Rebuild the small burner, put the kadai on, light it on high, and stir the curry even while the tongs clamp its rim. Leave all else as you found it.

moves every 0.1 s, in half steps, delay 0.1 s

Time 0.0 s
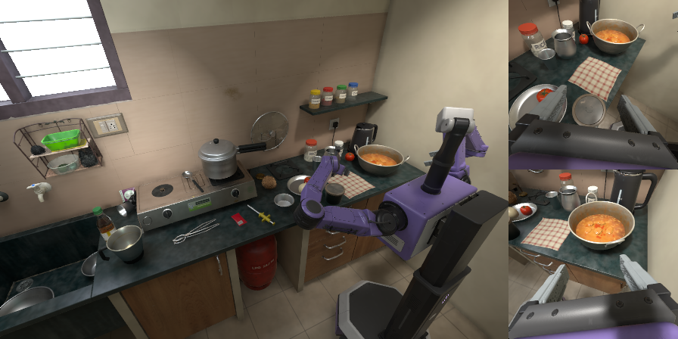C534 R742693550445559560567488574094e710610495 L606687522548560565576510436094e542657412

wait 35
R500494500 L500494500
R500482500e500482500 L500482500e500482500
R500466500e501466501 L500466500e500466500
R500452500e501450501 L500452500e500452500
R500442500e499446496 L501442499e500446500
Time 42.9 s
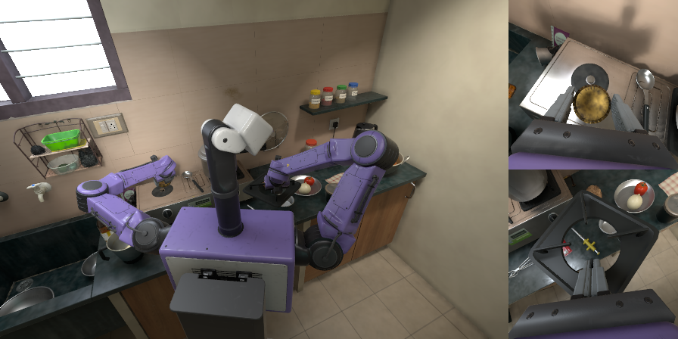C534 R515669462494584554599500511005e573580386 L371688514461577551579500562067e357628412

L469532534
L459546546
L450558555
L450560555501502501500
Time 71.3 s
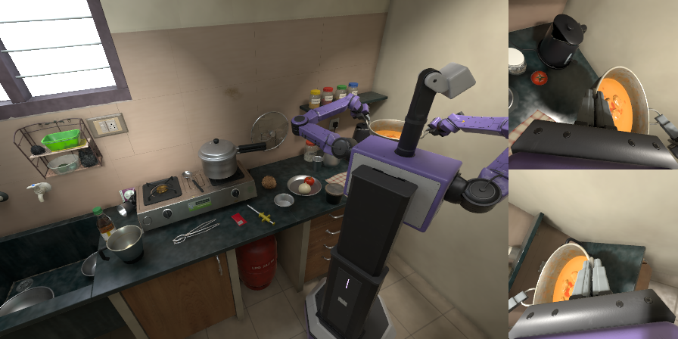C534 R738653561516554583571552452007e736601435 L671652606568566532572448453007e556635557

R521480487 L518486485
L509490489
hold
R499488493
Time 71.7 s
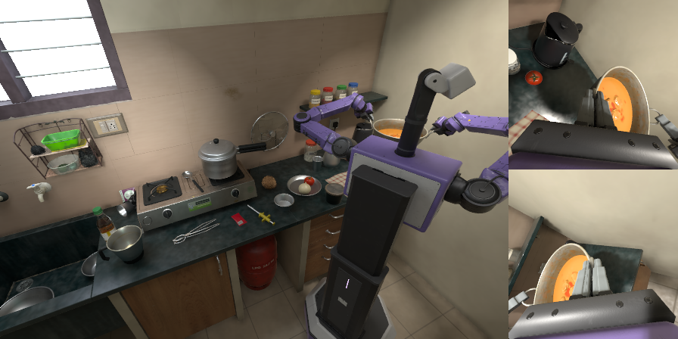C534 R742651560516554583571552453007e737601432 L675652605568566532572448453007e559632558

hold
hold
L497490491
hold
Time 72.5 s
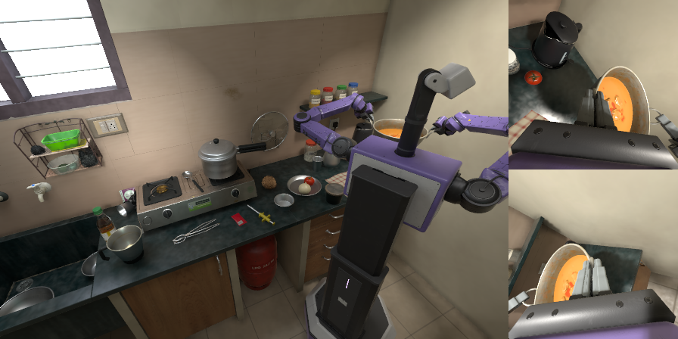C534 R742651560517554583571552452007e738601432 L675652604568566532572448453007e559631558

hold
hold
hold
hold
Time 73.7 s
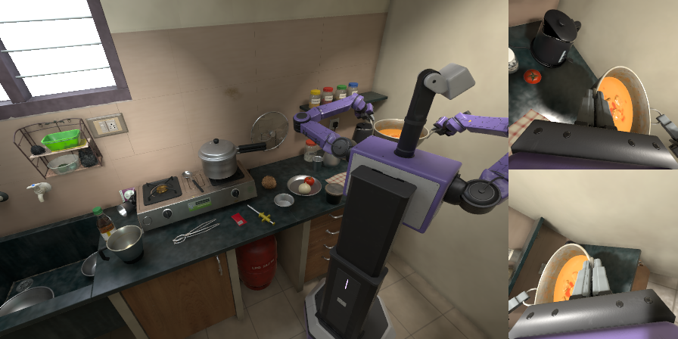C534 R742650557518553583571551452007e736601430 L675652603569566531571448452007e559631558

B494500496
B494500495
B493500495
B493500494
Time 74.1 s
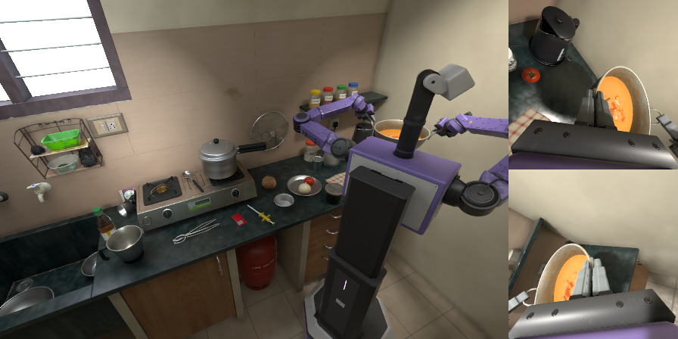C534 R742650554519553583570551451007e734601427 L675652601569566530570448451007e559632557

B492500494
B492500493
B491500493
B490500493
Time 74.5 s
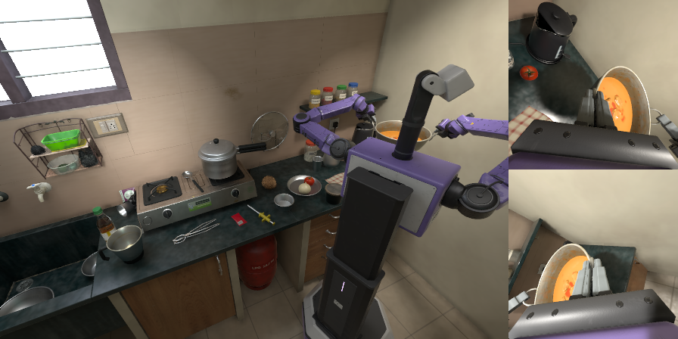C534 R741650550520553582569551450007e732601423 L676652598570566529569448450007e558632556

B490500493
B490500492
B489500491
B488500491
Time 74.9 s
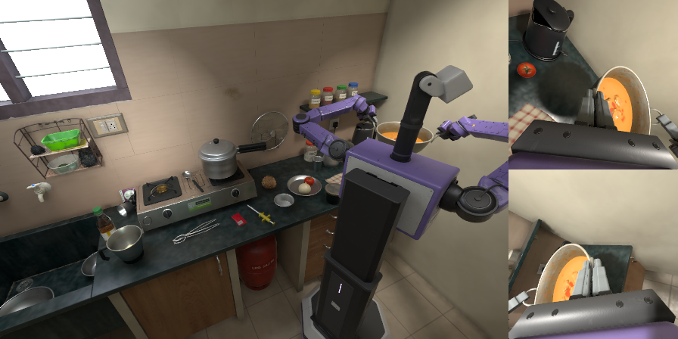C534 R740650545522553582568551448007e728601418 L676652594570566527568448449007e558631555

B488500491
B488500490
B487500490
B486500490
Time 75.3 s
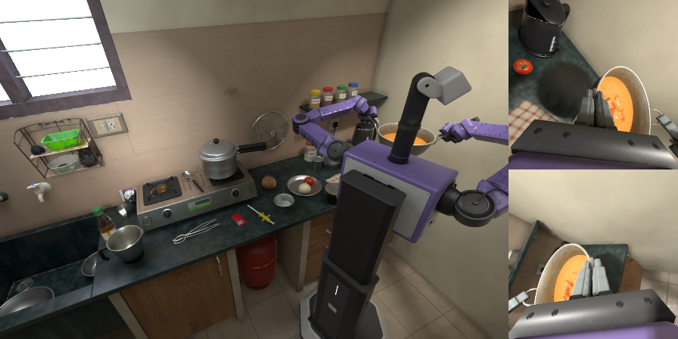C534 R739650538524553581567551446007e724601412 L676652589571566525567448447007e557631554

B486500489
B486500489
B485500489
B485500489
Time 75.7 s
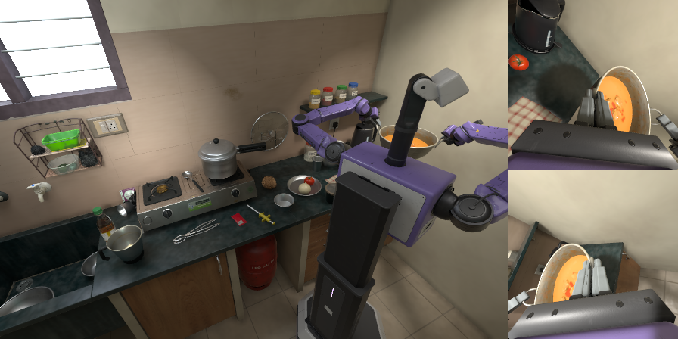C534 R738650531527553580565551444007e719601405 L676652583572566523565448445007e556631552

B485500487
B484500487
B484500487
B484500488
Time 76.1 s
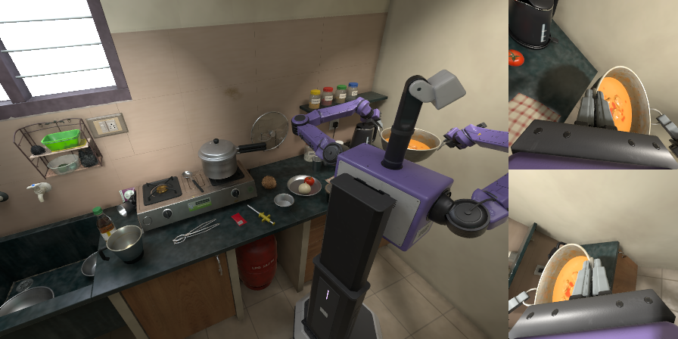C534 R736650523530553579563551442007e713601398 L677652577573566521563448442007e555631550

B483500487
B483500487
B483500486
B483500486
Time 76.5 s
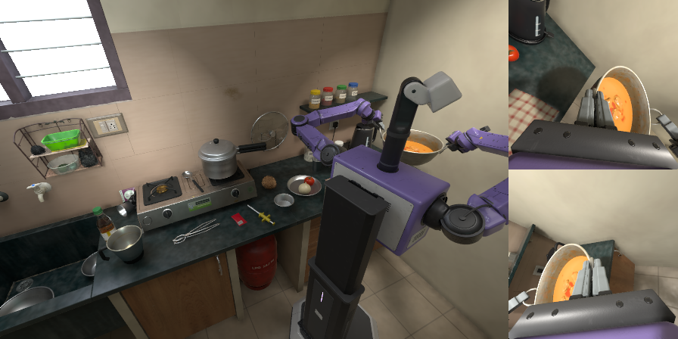C534 R734650514533553578561551440007e706601390 L676652571573566518561448440007e554631548

B482500486
B482500486
B482500486
B482500486
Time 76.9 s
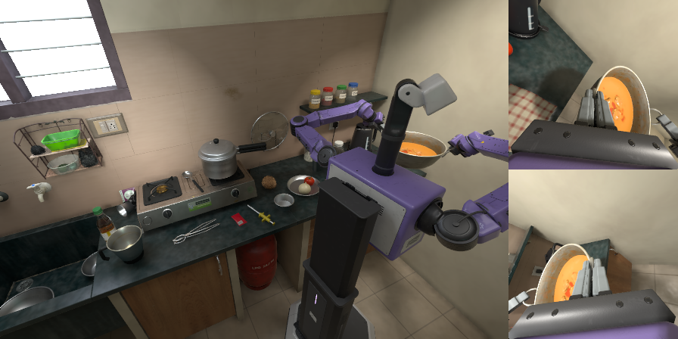C534 R731650505536553577559551437007e698601382 L676652564574566515559448438007e553631546

B482500486
B481500485
B481500485
B481500485
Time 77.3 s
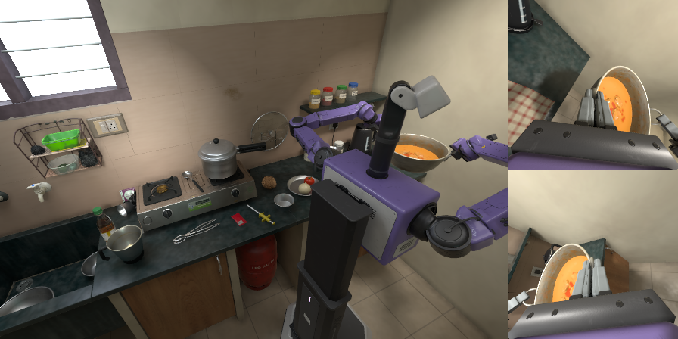C534 R728650495539553575556551435007e690601374 L675652557574566512556448435007e552631544

B482500486
B482500485
B482500485
B481500485
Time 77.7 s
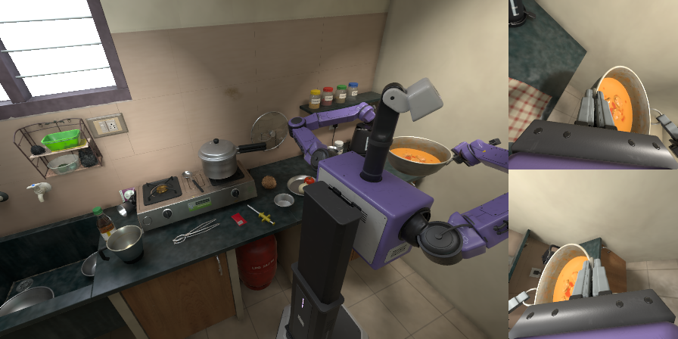C534 R724650486542553574553551433007e682601367 L674652550575566509553448433007e550631542

B481500486
B481500486
B482500485
B482500485
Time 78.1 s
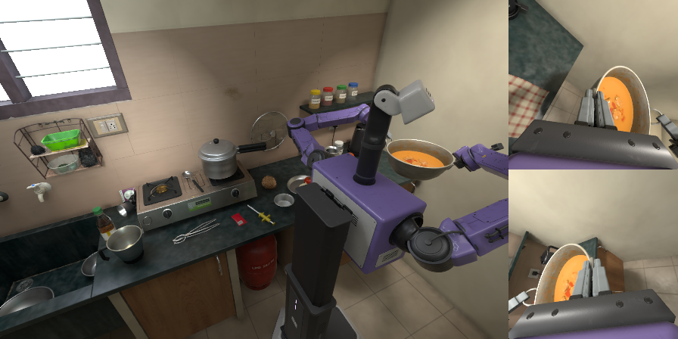C534 R720650477545553572550551431007e673601360 L673652543575566506551448431007e549631540

B482500486
B482500486
B482500486
B482500486
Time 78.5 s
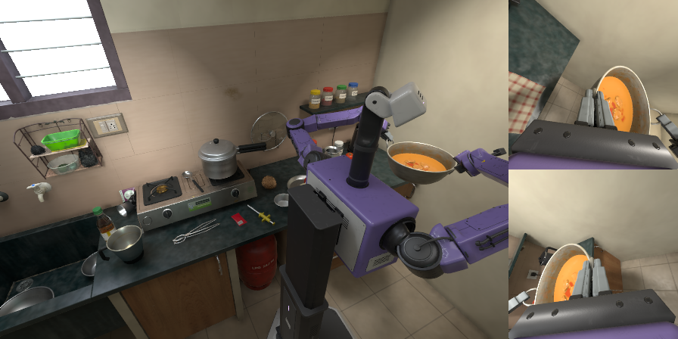C534 R716650468548553570547551428007e664601353 L672652536575566503548448429007e547632538

B482500486
B482500486
L493490496 B483500486
R494490494 B483500487
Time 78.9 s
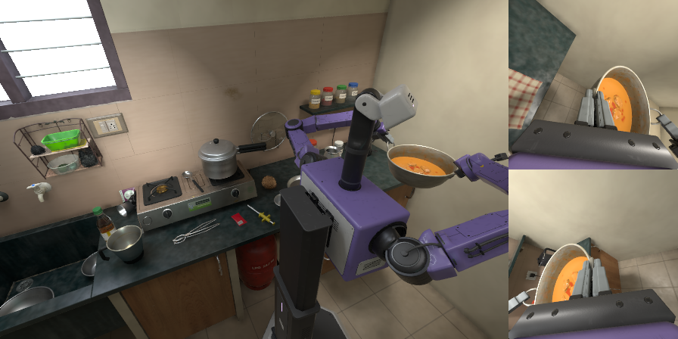C534 R711650460551553568545551427007e654601347 L669652529576566500545448427007e545632536

B484500487
B484500488
B484500488
B484500488
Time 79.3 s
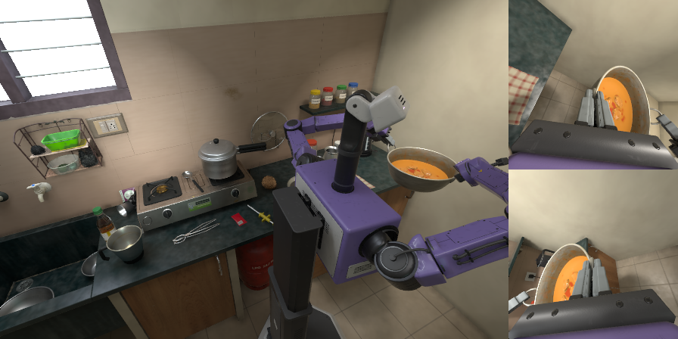C534 R707650452553553566542551425007e646601341 L668652523575566497542448426007e544631535

B485500488
B485500488
B485500489
B486500489
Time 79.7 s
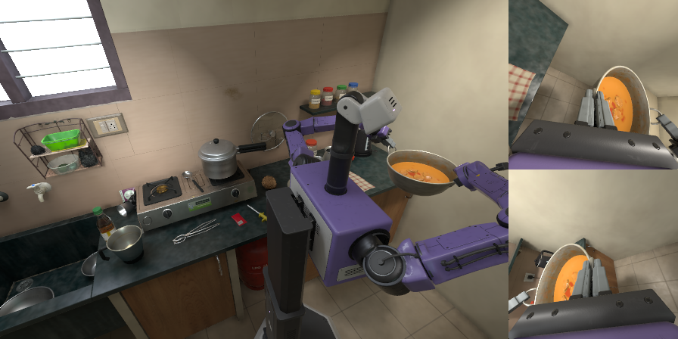C534 R703650445555553564539551424007e638601336 L666652517575566495540448424007e542631533

B487500489
B487500490
B487500490
B487500491
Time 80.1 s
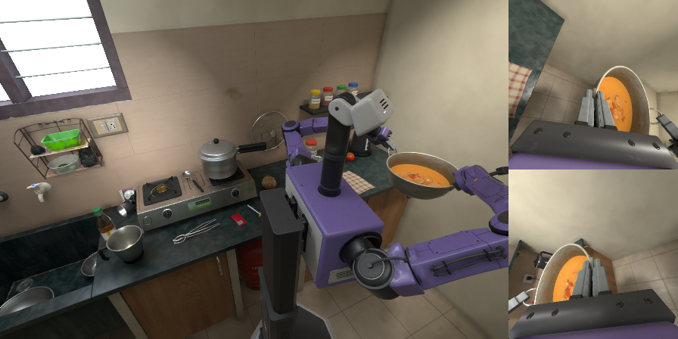C534 R699650439557553563537551423007e630601332 L664652512575566492537448423007e541631532

B488500491
B489500491
B489500491
B489500492
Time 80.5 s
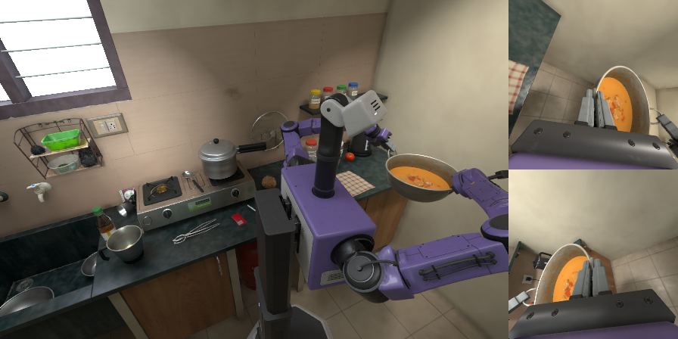C534 R695650434559553561535551422007e624601329 L662652508575566490535448422007e540631531

B490500493
B491500493
B492500494
B492500494
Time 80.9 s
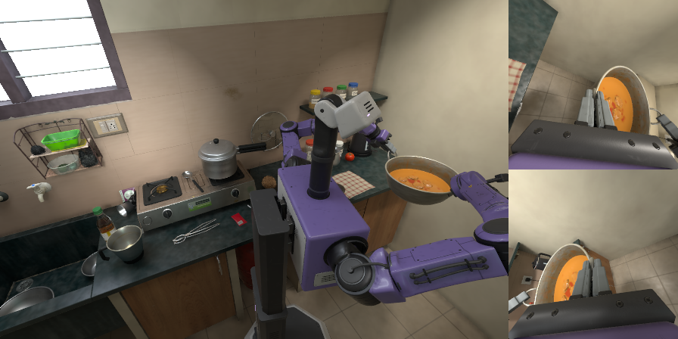C534 R692650430560553560533551421007e618601326 L660652505575566489534448421007e539631530

B492500494
B493500495
B494500495
B494500496
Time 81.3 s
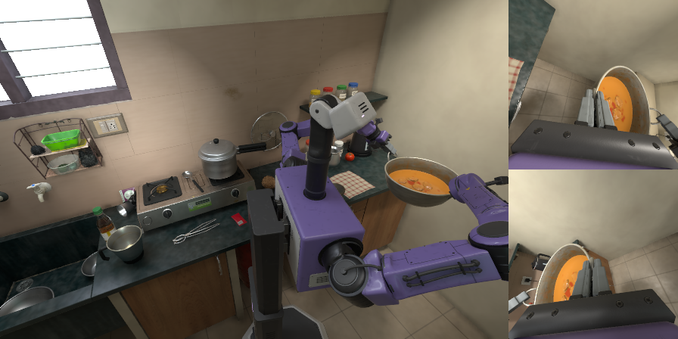C534 R689650427561553559532551420007e614601324 L659652502574566487532448421007e538632530

B494500496
B495500497
B496500497
B497500497
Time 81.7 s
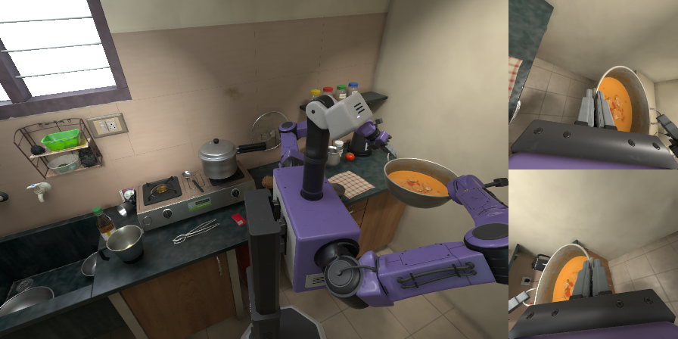C534 R687650425562553558531551420007e610601323 L658652500574566487531448420007e537632529

B498500498
B498500499
hold
B499500500
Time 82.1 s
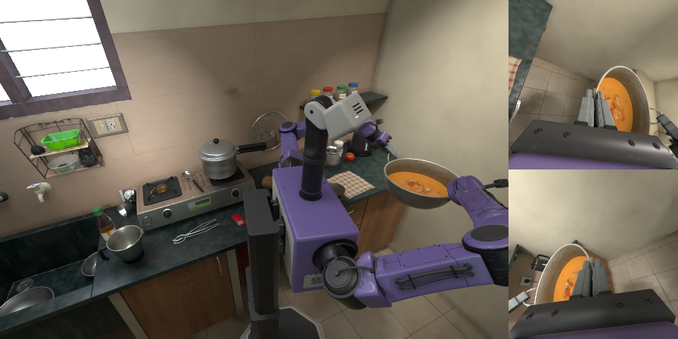C534 R687650424562553558531551420007e609601322 L658652499574566486531448420007e537631529

hold
hold
B499500501
hold
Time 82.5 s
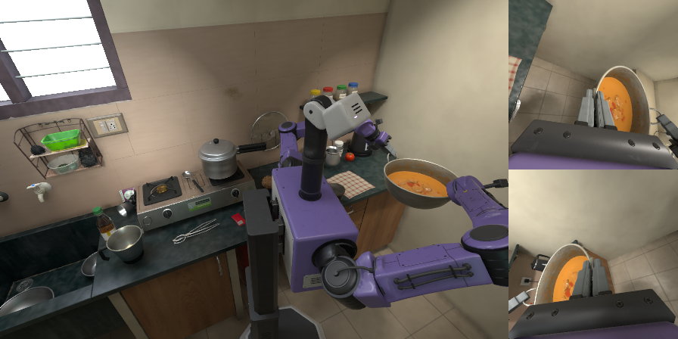C534 R687650424562553558531551420007e609601322 L658652499574566486531448420007e537631529

B498500502
B498500503
B497500503
B497500503
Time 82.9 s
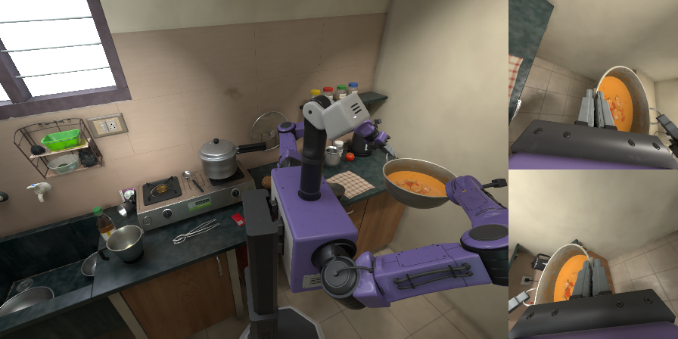C534 R686650425562553558531551420007e608601322 L656652500574566487531448420007e535631529

B496500504
B496500505
B495500505
B495500505
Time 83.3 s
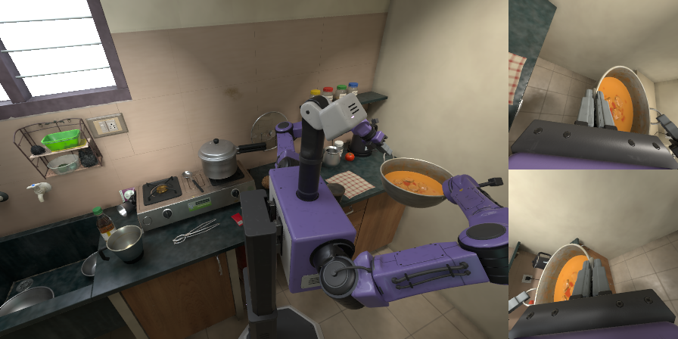C534 R684650426561553559532551420007e608601323 L654652501574566487532448421007e532632529

B494500506
B494500507
B493500507
B493500507
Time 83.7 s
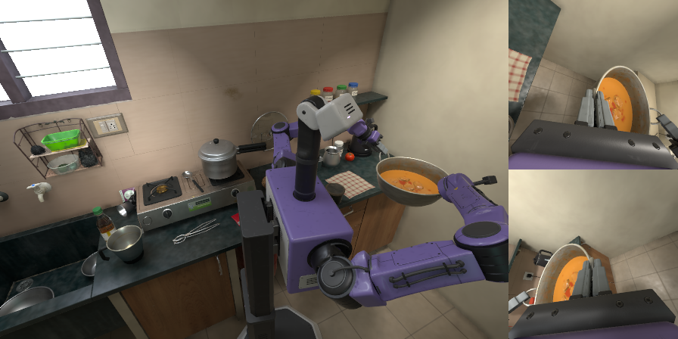C534 R681650429560553560533551421007e606601324 L649652503575566489534448421007e528631529

B493500508
B492500508
B492500509
B491500509
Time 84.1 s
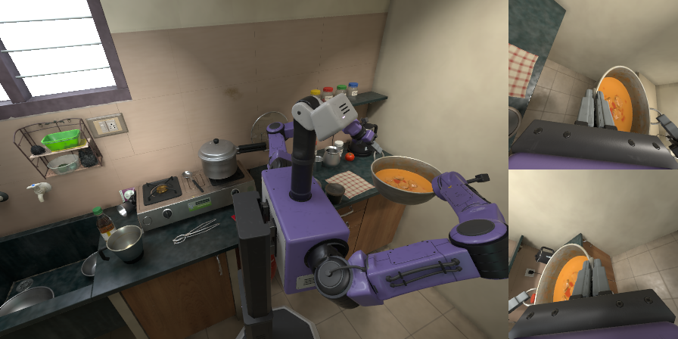C534 R677650432559553561535551422007e605601326 L644652506575566490536448422007e522631528

B491500510
B490500510
B490500511
B489500511
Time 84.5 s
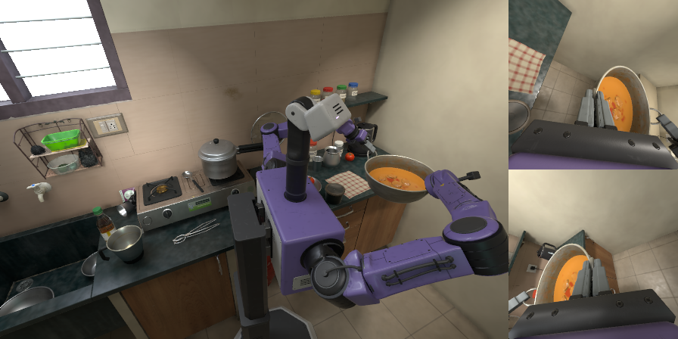C534 R672650436557553563537551423007e603601328 L636652509575566493538448423007e514631528

B489500511
B489500512
B489500513
B488500513
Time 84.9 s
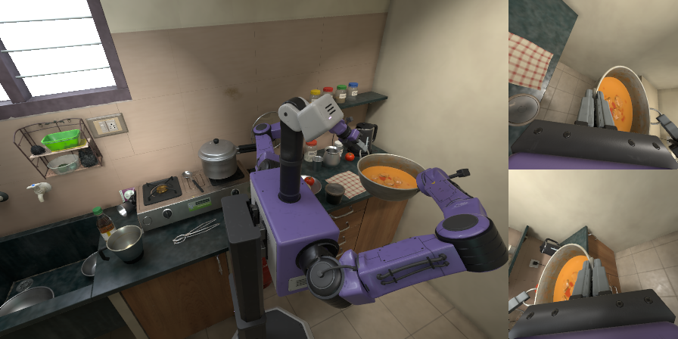C534 R666650440555553565540551424007e601601330 L628652512575566495540448425007e506631527

B487500513
B487500513
B487500514
B487500514
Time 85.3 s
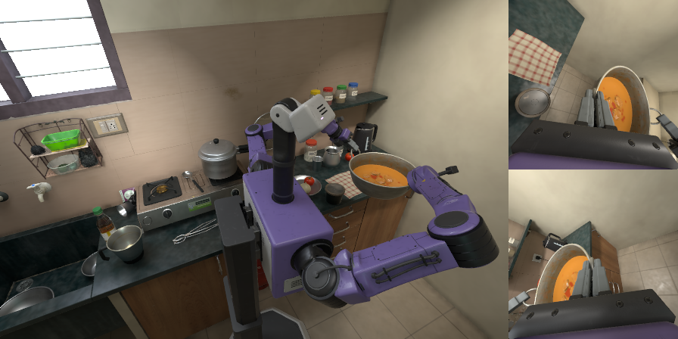C534 R659650445552553567543551426007e598601332 L618652515575566498543448426007e495631525

B486500515
B486500515
B485500516
B485500516
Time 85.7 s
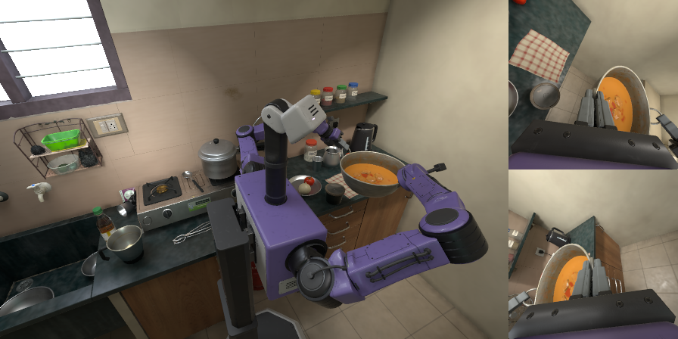C534 R651650450549553569546551428007e595601334 L607652518575566501546448428007e484631523

B485500516
B485500516
B484500517
B484500518
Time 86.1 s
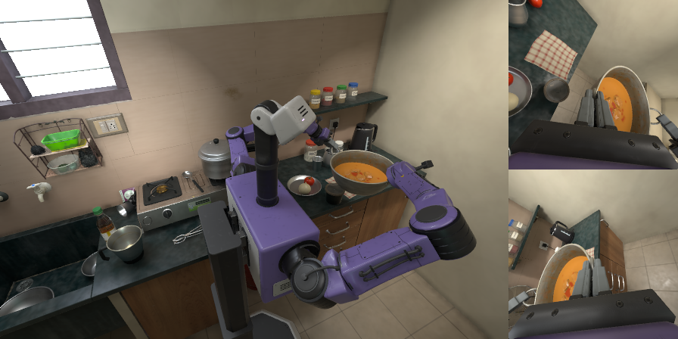C534 R642650455546553571549551430007e591601337 L595652521575566505550448430007e472631520

B484500518
B484500518
B483500518
B483500518
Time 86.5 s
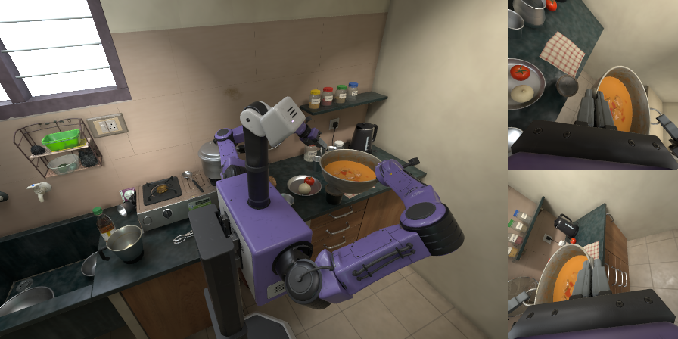C534 R632650460542553573553551432007e587601339 L582652523575566508553448433007e459631517

B483500518
B483500518
B483500519
B482500519
